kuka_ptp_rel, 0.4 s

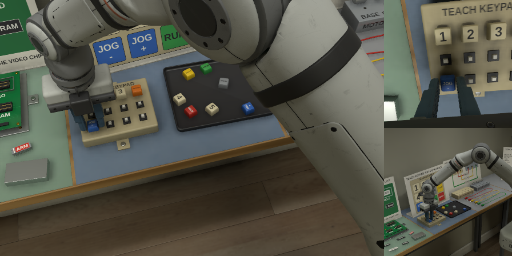R joints -31 47 85 0 48 35, 593 318 47, 0 0 -100, -8 -100 0, 23. Torso joints 432. Camera 89 281 685, 55 -17 -82, -33 -94 -2

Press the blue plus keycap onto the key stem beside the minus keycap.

PTP_REL {A1 2.76, A2 -3.83, A3 5.22, A4 0.01, A5 -1.44, A6 -4.27}
GRIP(29.0)
